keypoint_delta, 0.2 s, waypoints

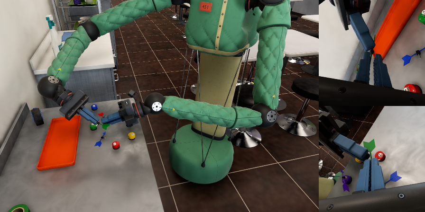R -251 518 646, 78 56 -27, -50 31 -81, 1. L -210 523 644, -94 25 -24, 18 95 26, 9. Camera 639, 0 57 82, 100 0 0

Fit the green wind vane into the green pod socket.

R500500500498501496503498504 L494502497500504502498496499
